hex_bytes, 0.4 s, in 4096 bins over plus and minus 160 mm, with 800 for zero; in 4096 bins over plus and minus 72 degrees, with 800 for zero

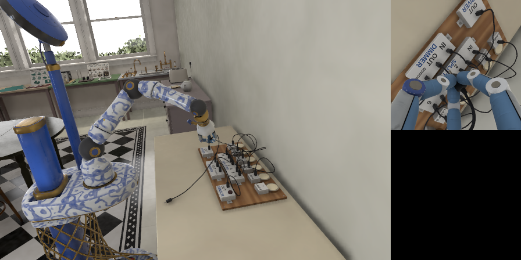R 26 539 1176, 17 85 49, 87 -36 33, 5, tips 0 -8 145, 11 4 146, -12 3 146. Base. Camera 750, -3 38 93, 100 9 0

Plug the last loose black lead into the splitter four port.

4ACB168517427C84F3FFF8008457D78257EA80D7DA7DC80D800800800
